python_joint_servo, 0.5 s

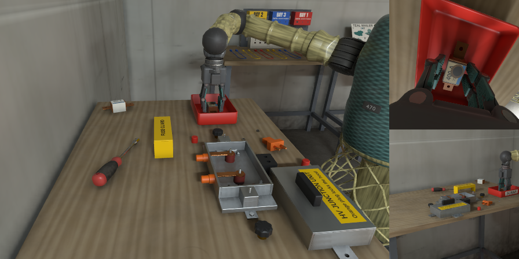R joints 115 65 70 119 -80 -87 -19, 630 -319 34, 0 0 -100, -95 32 0, 50. Torso joints 494. Base. Camera 1116 522 409, -40 -80 -44, -90 44 2
arm.servo_j([2.000, 1.126, 1.215, 2.075, -1.395, -1.513, -0.335])
arm.gripper.move(0.050)
torso.move(0.494)
base.move(0.000, 0.000, 0.000)

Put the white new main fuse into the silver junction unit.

arm.servo_j([2.045, 1.115, 1.223, 2.037, -1.350, -1.551, -0.319])
